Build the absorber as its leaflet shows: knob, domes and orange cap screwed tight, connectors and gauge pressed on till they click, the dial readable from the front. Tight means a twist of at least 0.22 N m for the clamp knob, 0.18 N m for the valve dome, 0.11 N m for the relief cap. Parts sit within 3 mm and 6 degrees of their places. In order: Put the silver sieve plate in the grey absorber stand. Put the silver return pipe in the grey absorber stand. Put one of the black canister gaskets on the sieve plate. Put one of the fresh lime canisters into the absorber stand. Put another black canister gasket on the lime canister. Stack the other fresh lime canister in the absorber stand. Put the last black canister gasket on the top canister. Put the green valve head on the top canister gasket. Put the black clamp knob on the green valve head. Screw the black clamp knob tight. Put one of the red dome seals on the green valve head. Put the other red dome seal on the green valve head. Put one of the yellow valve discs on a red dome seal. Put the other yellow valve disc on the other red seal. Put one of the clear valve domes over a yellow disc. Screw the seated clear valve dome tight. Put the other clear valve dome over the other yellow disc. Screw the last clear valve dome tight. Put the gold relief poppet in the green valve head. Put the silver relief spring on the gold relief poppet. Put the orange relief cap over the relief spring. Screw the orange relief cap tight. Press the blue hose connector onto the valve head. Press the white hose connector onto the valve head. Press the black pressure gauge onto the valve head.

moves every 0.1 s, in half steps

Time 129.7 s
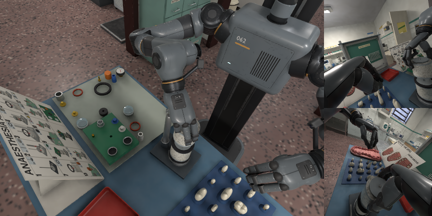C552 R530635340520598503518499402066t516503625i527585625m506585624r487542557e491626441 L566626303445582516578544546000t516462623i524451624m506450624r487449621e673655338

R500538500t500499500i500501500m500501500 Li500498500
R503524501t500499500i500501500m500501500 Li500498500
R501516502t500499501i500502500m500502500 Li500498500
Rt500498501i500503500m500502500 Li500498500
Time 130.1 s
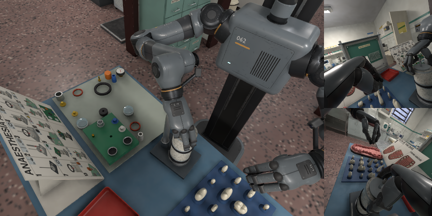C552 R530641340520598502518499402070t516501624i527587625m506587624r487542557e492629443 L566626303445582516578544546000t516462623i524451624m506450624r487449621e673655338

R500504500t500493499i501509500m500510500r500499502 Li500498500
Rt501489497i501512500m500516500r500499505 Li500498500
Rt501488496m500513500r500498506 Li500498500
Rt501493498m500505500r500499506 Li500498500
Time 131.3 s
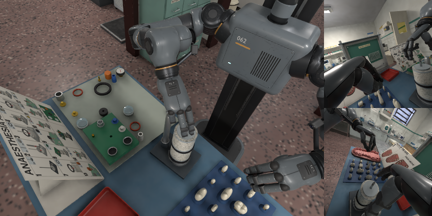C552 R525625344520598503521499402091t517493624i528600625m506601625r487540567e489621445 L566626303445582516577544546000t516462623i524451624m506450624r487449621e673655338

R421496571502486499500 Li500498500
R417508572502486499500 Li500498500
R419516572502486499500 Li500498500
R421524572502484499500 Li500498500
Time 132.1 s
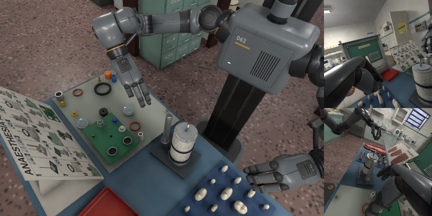C552 R490632377520598509542499409091t517493624i528600625m506601625r487540567e492624470 L566626303445582516578544546000t516462623i524451624m506450624r487449621e673655338

R428552567503486501500 Li500498500
R427552565503484501500 Li500498500
R428552563503484501500 Li500498500
R428552563504486500500 Li500498500
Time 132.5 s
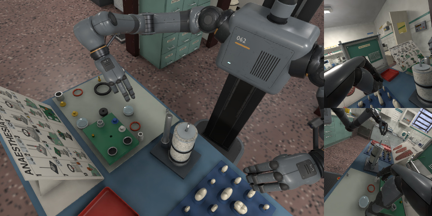C552 R474643391519598512552500415091t517493624i528600625m506601625r487540567e494625475 L566626303445582516577544546000t516462623i524451624m506450624r487449621e673655338

R429550565504486500500 Li500498500
R431550564503486501500e497480508 Li500498500
R431552564503486501500e493474503 Li500498500
R431550564503486501500e490474494 Li500498500
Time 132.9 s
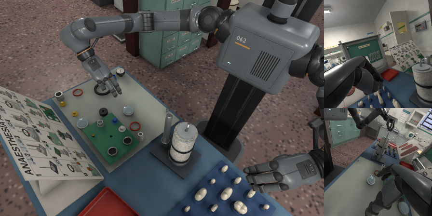C552 R458654405518597515561501420091t517493624i528600625m506601625r487540567e494623476 L566626303445582516577544546000t516462623i524451624m506450624r487449621e673655338

R430550562502486499500e489480481 Li500498500
R432544558501486502500e487488473 Li500498500
R444540551501488502500e486486471 Li500498500
R460528537503492501500 Li500498500
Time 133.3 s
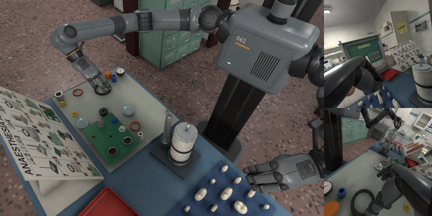C552 R444664418517597517568501427091t517493624i528600625m506601625r487540567e491619471 L566626303445582516578544546000t516462623i524451624m506450624r487449621e673655338

R477516522 Li500498500
R493508508501498502500 Li500498500
Li500498500
R500500500 Li500498500
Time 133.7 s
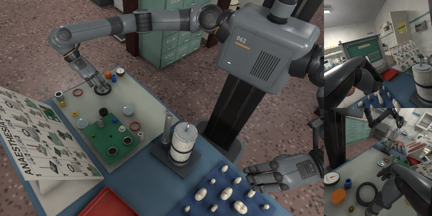C552 R441666421516597518570502428091t517493624i528600625m506601625r487540567e491619469 L566626303445582516578544546000t516462623i524451624m506450624r487449621e673655338

Li500498500
Li500498500
Li500498500
Li500498500
Li500498500
Li500498500
Li500498500
Li500498500
Rt500499500i500501500m500491500 Li500498500
Rt499497499i500503500m500470491 Li500498500
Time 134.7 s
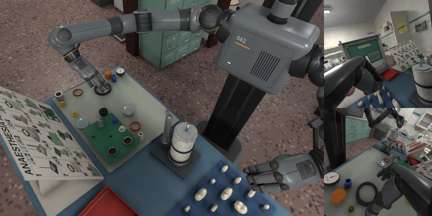C552 R441666421516597518570502428090t517493624i529601625m506599625r487540567e490619469 L566626303445582516578544546000t516462623i524451624m506450624r487449621e673655338

Rt500495498i501504499m500451471 Li500498500
Rt500495498i500503499m500455458 Li500498500
Rt500496499m500474463 Li500498500
Rm500491480 Li500498500
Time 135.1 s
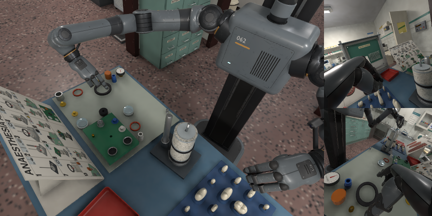C552 R441666421516597518570502428070t517489622i529601625m506548591r487540567e490619469 L566626303445582516578544546000t516462623i524451624m506450624r487449621e673655338

Li500498500
Rm500499495 Li500498500
Rt500504501i500499500 Li500498500
R506508504i500498500 Li500498500
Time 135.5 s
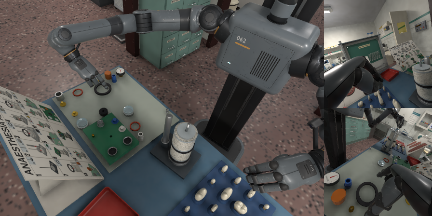C552 R441666421516597518570502428068t517488622i528600625m506544576r487540567e490619469 L566626303445582516578544546000t516462623i524451624m506450624r487449621e673655338

R510518506t500504501 Li500498500
R513530509t500505501i500503499 Li500498500
R514540511t500508502i500501500m500500498r500500499 Li500498500
R508542507t500502500i501504498m500500499r500500501 Li500498500
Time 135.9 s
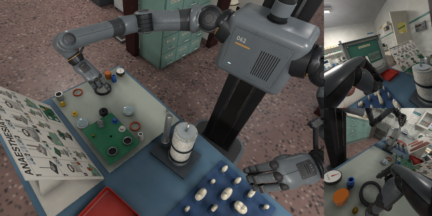C552 R444673423516597518570502428059t517494624i528595627m506544575r487540566e492621473 L566626303445582516578544546000t516462623i524451624m506450624r487449621e673655338

R503536501t500503501i501503499r500501500 Li500498500
R502528499t500505501i500498500m500500498r500500498 Li500498500
R500518500t500507502i500497501m500500497r500500497 Li500498500
R500508500r500500497 Li500498500
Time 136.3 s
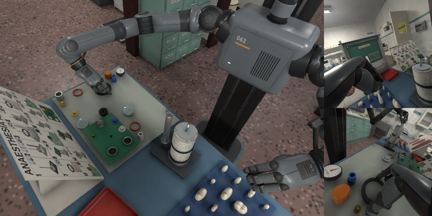C552 R444678423516597518570502428055t517497624i528593627m506544573r487540565e492624472 L566626303445582516578544546000t516462623i524451624m506450624r487449621e673655338

Rt500507501i500498500m500500497r500500497 Li500498500
Rt500508501i500496501m500500497r500500497 Li500498500
Rt500510501i500493501m500500497r500500497 Li500498500
Rt500509501i500494501m500500497r500500497 Li500498500
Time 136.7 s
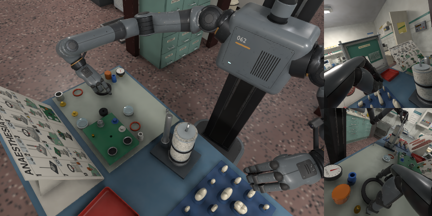C552 R444678423516597518570502428054t517499625i528594627m506544569r487540562e492624472 L566626303445582516577544546000t516462623i524451624m506450624r487449621e673655338

Rt500507501i500495501m500500497 Li500498500
Rt499504500i500499500m500500497r500501497 Li500498500
R499504503m500500497 Li500498500
R499500503 Li500498500
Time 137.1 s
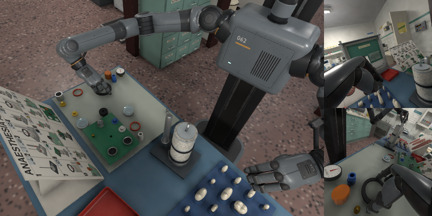C552 R444678423516597518570502428051t517500625i528592627m506544565r487541558e492624472 L566626303445582516577544546000t516462623i524451624m506450624r487449621e673655338

Rt500505501m500501498r500501499 Li500498500
Rr500501499 Li500498500
Li500498500
Rr500501499 Li500498500
Li500498500
Li500498500
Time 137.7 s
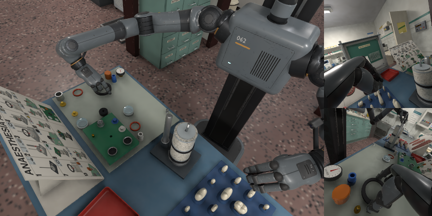C552 R444678423516597518570502428051t517501625i528592627m506545563r486543556e492623472 L566626303445582516577544546000t516462623i524451624m506450624r487449621e673655338

R500500500i500499500 Li500498500
R500492500t501504500 Li500498500
R500482500 Li500498500
R500468500t501505500 Li500498500
R500458500i500501500 Li500498500
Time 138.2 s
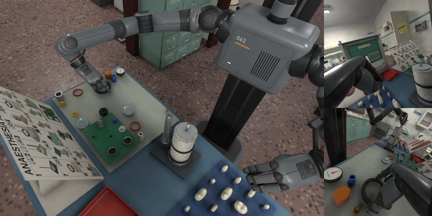C552 R444674423516597518570502428051t517500625i528591628m506545563r486543556e492622473 L566626303445582516578544546000t516462623i524451624m506450624r487449621e673655338

R500462500 Li500498500
R500472500 Li500498500
R500486500i500497500 Li500498500
Li500498500
